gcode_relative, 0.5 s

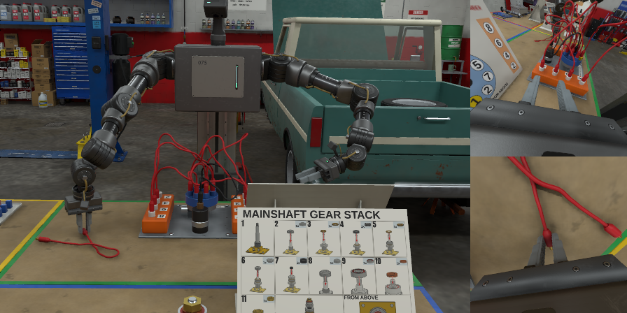R 607 -448 28, -12 -7 -99, 49 -87 0, 15. L 528 291 184, 15 -94 -32, -99 -15 0, 34. Base. Camera 2130 -23 697, -96 5 -26, 4 100 2

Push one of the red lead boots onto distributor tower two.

T1 G91 G1 X-0.2 Y-0.4 Z24.5 A0.0 B0.0 C0.0 S0.0
